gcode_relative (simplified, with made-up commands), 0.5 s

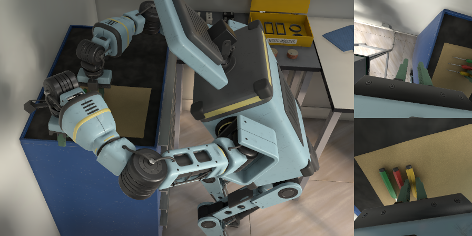R 558 -27 978, 1 0 -100, -100 0 -1, 15. L 587 258 1086, 17 1 -99, 1 -100 -1, 26. Base. Camera 221 958 1961, 3 -68 -73, -100 -7 3

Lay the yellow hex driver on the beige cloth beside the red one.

T1 G91 G1 X0.2 Y0.2 Z-1.5 A0.0 B0.0 C0.5 S30.5
